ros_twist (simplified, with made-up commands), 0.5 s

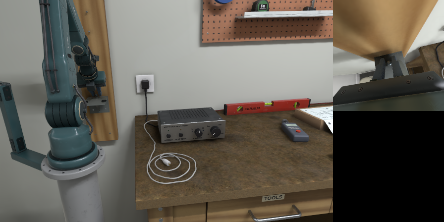R 332 221 1005, 53 36 -77, 57 -82 0, 19. Camera -396 -538 1271, 82 46 -34, 48 -88 -3

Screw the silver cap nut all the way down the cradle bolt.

twist: {linear: {x: 0.000, y: 0.001, z: 0.002}, angular: {x: 0.00, y: 0.00, z: 0.99}}
gripper: {position: 0.019}
